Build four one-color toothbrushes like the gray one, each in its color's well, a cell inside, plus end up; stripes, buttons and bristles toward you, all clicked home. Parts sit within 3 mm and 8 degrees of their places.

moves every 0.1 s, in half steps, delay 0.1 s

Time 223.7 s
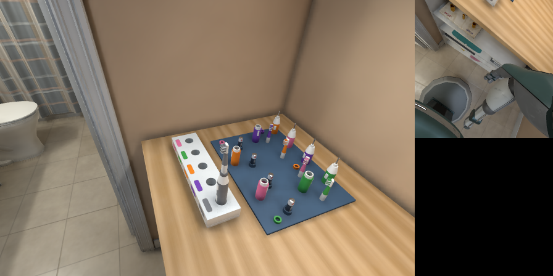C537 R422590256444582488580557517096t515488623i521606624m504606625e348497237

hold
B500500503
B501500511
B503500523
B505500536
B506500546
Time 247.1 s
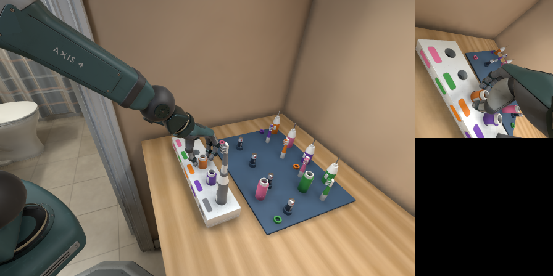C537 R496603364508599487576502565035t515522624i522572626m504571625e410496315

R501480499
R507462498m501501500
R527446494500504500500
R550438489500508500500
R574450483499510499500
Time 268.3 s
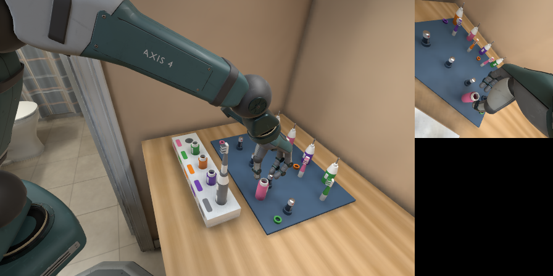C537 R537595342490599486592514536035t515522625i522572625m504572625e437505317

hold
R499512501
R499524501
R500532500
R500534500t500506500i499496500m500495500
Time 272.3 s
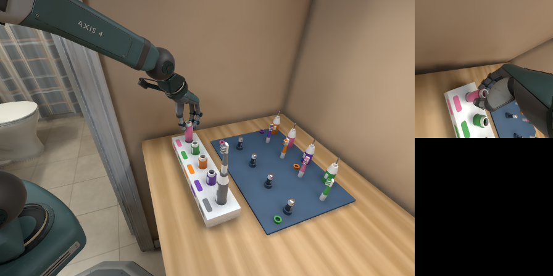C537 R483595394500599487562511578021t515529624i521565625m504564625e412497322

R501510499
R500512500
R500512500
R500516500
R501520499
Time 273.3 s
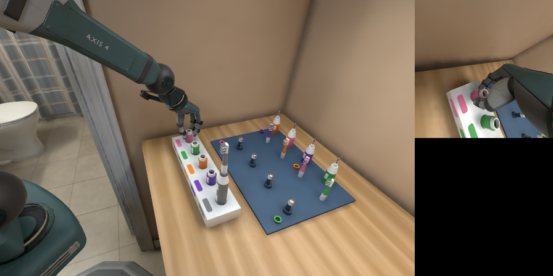C537 R483603394500599488563510577021t516529624i521565626m504564625e415499325

R503502497510524509500
R503500497512530511500
R503500497513530512500
R503500497513530512500
R501500496515530510500
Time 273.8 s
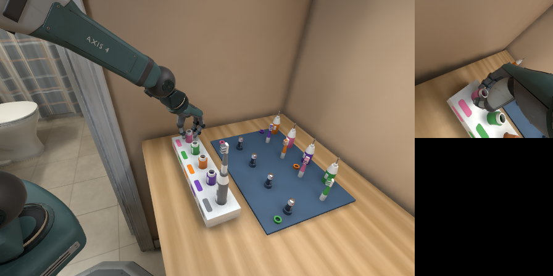C537 R483603394488599500580510559020t516529624i521565626m504564625e415498324

R501500496516530509500
R503500497516530509500
R501502496517528507500t500507499
R501502496519528506500
R498500496519528506500
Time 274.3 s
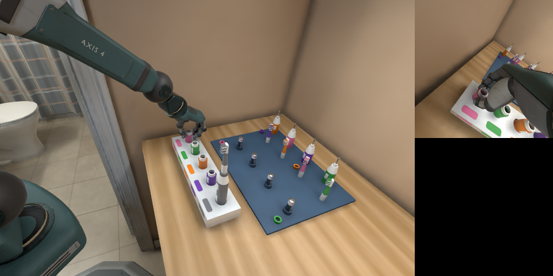C537 R484603393483597518592509539020t516529624i521565626m504564625e414498323

R500502497519528506500
R501502496520526504500
R500502494521526503500
R498502496524526503500
R498502496526524501500
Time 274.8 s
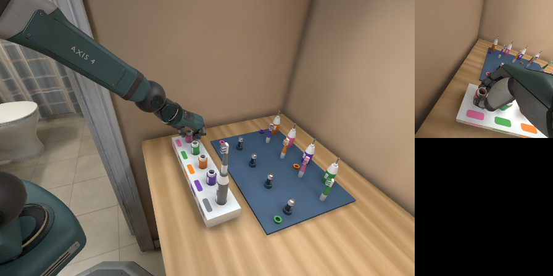C537 R484603393487589543599508513021t516529625i522565626m504564625e412497320

R498504496527524500500
R498504496524520500500
R498502496516512501500
hold
hold
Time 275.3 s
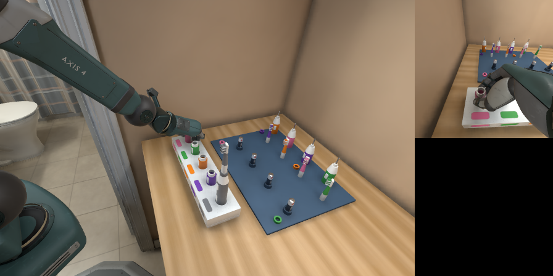C537 R483603392494581558600507500021t516529625i522565626m504564625e411497319

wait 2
Rt500505499m500498500
Rt500502500i500499500m500499500
Rt500499500i500501500m500501500
Rt500497500i500503500m500503500
Rt500495500i500505500m500506500
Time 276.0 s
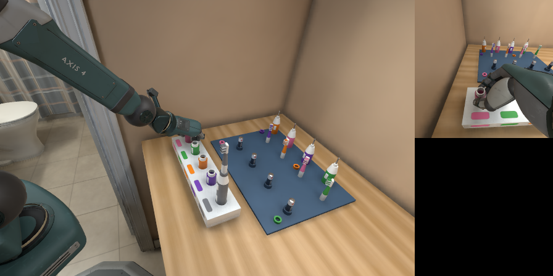C537 R483603392494581558600507500023t516527625i522566626m504565625e411497319

Rt500495499i500505499m500507500
Ri500503500m500504501
Rt500499500
R501500501497498500500
R503500503489490501500
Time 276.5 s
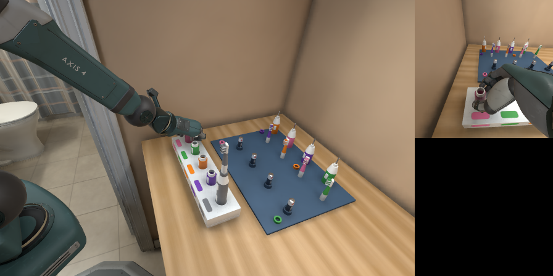C537 R483603393493581558600507501034t515522624i522571626m504571626e412497319

R503498503479482500500
R503498505474478499500
R503498505474474499500
R502500504474474499500
R502500504476472497500
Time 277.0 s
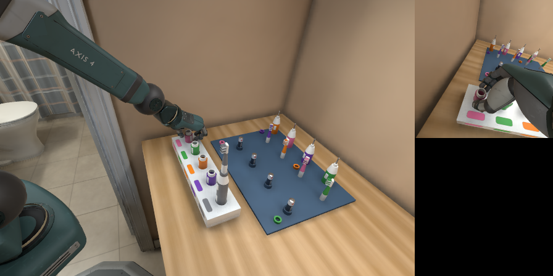C537 R484603393485592536598508520033t515523625i522571626m504571626e413497321

R500498506477470496500
R500498506478470494500
R500500506481470494500
R499500504481470494500
R498500506483470493500
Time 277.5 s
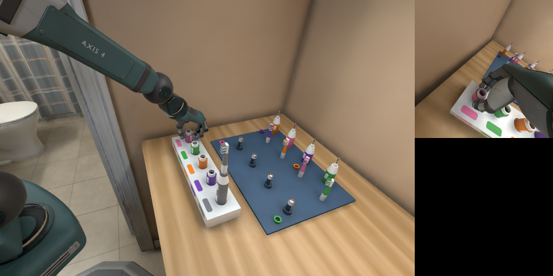C537 R484604393484598512589509544033t515523625i522571626m504571626e415498323

R498498506484470491500
R497500503484468491500
R497500503485468490500
R499500504487468488500
R496500504487468488500
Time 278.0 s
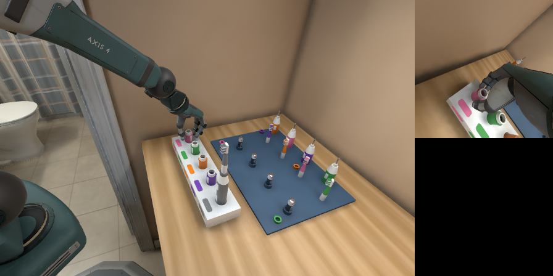C537 R484604393493600494573509567033t515523625i522571626m504571626e416499325

R495500503487468488500
R496500502488470487500
R496500502489470485500
R496500502489470485500
R496500502491470484500
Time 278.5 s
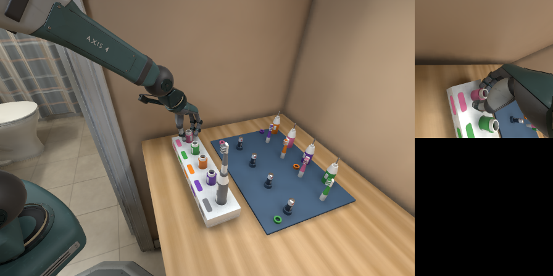C537 R483604394509598483552509585033t515523625i522571626m504571626e415498325

R494502500492470482500
R494502500492470482500
R494500500493470481500
R494500500495470479500
R494502500495472479500
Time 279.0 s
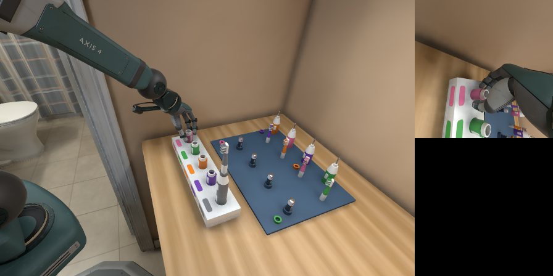C537 R483604393532593483527508596033t515523625i522571626m504571626e413498323

R496502499496474478500
R494502498496474475500
R494502498497474473500
R496502499499478475500
R497502500499486486500
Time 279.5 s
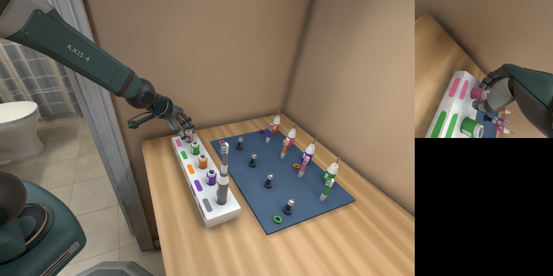C537 R483604393556582491506507600033t515523625i522571626m504571626e410497321

R499502499500496494500
hold
R500500500500500500500
Rt500502500i499498500m500499500
R499500501m500498500
R499500501t500506500i500494500m500494500
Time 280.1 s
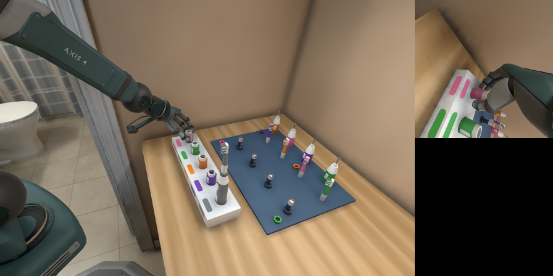C537 R482604393558581492504507600031t516524625i521569626m504570626e410497321

R499500501t500506500i500494500
Rt499506500i500494500m500494500
Rt499500500i500499500m500494500
Rm500494499
Rt500505499i500496499m500499499
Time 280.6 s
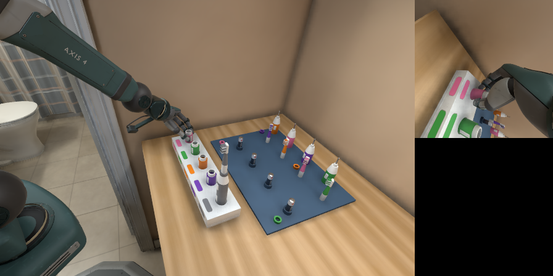C537 R482604394558581492504507600023t515526625i521566626m504563626e410497321

Rt501511498i500493499m500500499
Rt501509498i500495499
hold
Rt501506498m500498499
R500500500500502503500
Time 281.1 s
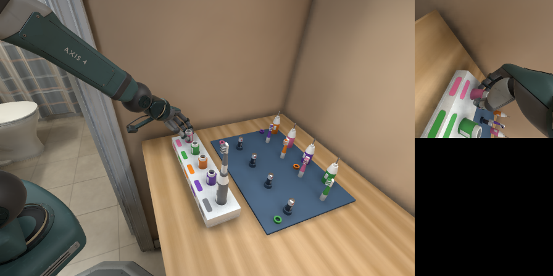C537 R482604394558581492504507600021t515528625i522565626m504564626e410497321

R503500500501510511500
R504498501501518523500
R506498502501524525500
R506498502503526527500
R506498502504528525500
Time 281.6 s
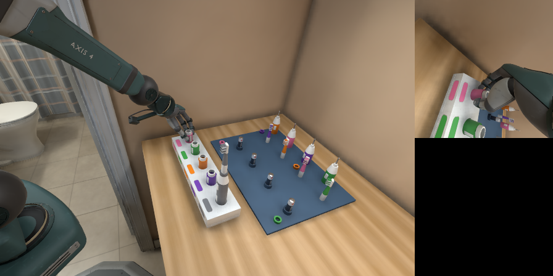C537 R482604394540590485519508598021t515528624i521565626m504563625e412498323

R504498501506528524500
R506498500505528521500
R504498501507528519500
R504500501508530518500
R506498500508530518500
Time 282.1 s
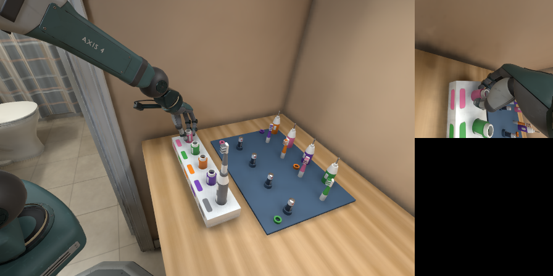C537 R483604394517597482543509590021t515528624i522565626m504563625e414498325

R504498498509532516500
R504500498511532515500
R504500498511532515500
R504500498511532515500
R504500496512532513500
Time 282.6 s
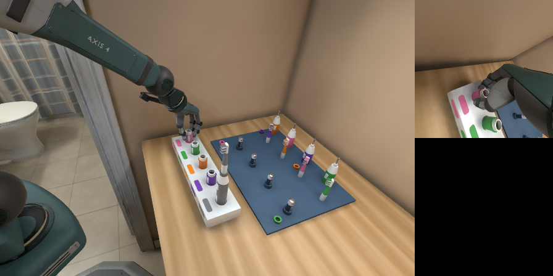C537 R483604394497599490566510574021t515528624i522564626m504563625e416499325

R504500496513532512500
R504500496513530512500
R503500497515530510500
R501498496516530509500
R501498496516530509500
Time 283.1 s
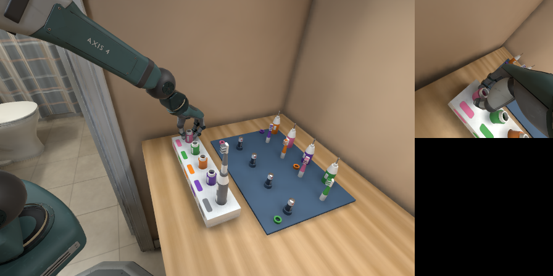C537 R483604394486599505584509553020t515528624i522564626m504563625e415498324

R501500496516530509500
R501502496517530507500t501506499i499495498
R501500496520530507500
R500500494522530506500
R500500494523530504500
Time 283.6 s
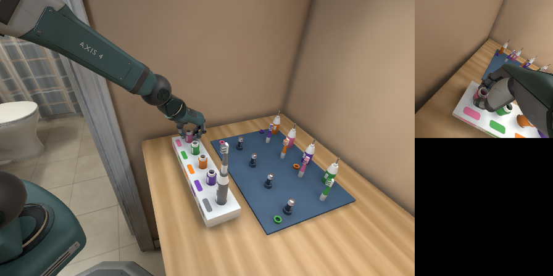C537 R484604393483595527595509528021t515528624i521564625m504563625e414498322

R498502496523528504500i500495499
R500502494524526503500t501507499
R500502494526526501500
R497502495527524500500
R498502496527522500500
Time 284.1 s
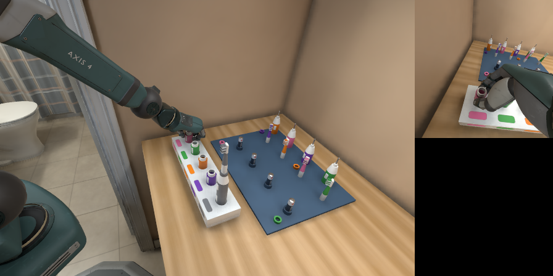C537 R484604393491585552600508506021t515528625i521564626m504563625e412497320

R500502497516514501500
R500500500506504500500
R499500501
hold
Rt500506499i500496499m500499500
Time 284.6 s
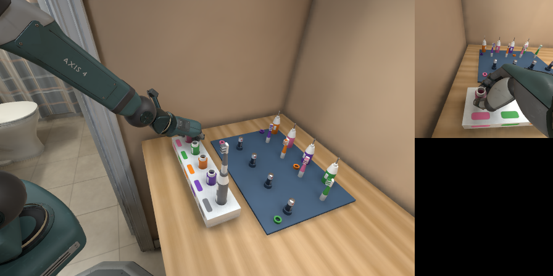C537 R484604393494581559600507500021t515528625i521564626m504563625e412497320

Rt500502500i500499500
Rt500499500i500501500m500501500
Rt500497500i500503500m500503500
Rt500495500i500505500m500505500
Rt501494499i500507499m500508500
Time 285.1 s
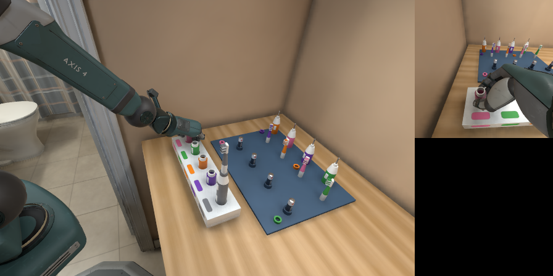C537 R484604393494581559600507501027t515525625i522567626m504566625e412497320

Rt501497499m500505500
Ri500503500
R501496499
R501478499t500501500
R504456498497500500500t500505500i500495500m501496500
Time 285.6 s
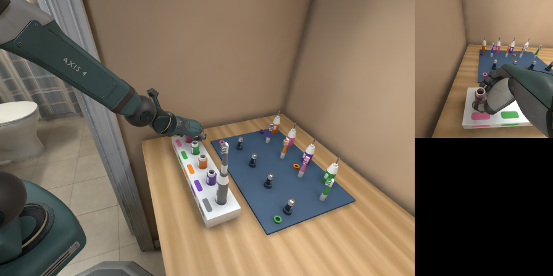C537 R484602393494581558600507500035t515522624i522572626m504571625e411497319

R518434498487494499500i500494500
R538422496477488498500i500494500m500496500
R560442492473484497500t500503500i500496500m500496500
R576472487470482497500t500499500i500499500m500501500
R581492484470482495500t500503499i499497499m500499500
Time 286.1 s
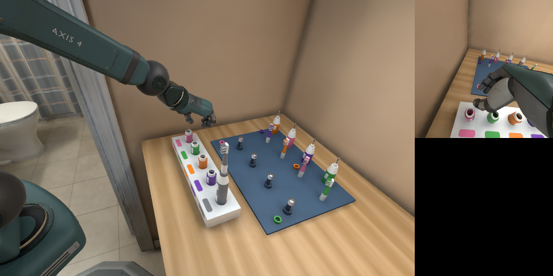C537 R495587391490591540599507510024t516527624i522565626m504566625e410497317

R579500477471480493500t500502500i500499500m500498500
R579502471475480492500t500502500i500497500m500499500
R579504468477478490500t500503500i500497500m500499500
R581504463475478489500t499501500i500501500
R585506458477478487500t500502500i500500499m500499500
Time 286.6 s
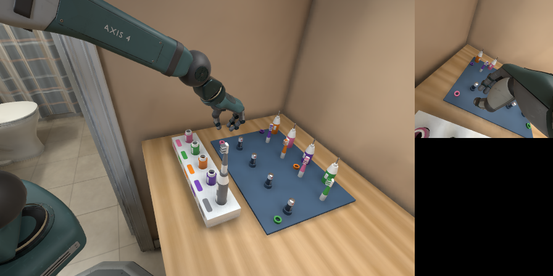C537 R517588383492599515596503529019t516530624i521562625m504565625e424501323

R589512454478482489500t500499500i500502500
R587520454481484488500
R560530465487490491500
R534534480494494495500
R514524491
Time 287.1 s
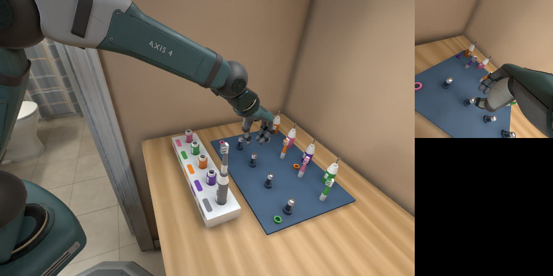C537 R536595373499600500592501540020t515529624i521564625m504564625e437506325

hold
R500500497
hold
hold
R500500500500500500500
R500506500
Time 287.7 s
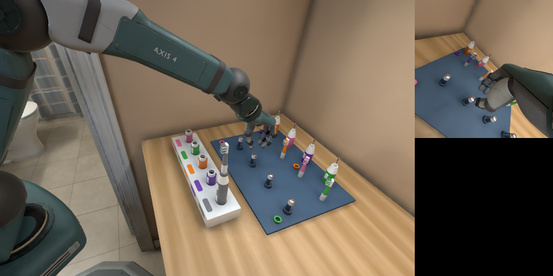C537 R536596373500600500592500540020t515529624i521564625m504564625e438507325

R500520500
R500532500
R497538500
R497534500t500504500i500496500m500496500
R499526499
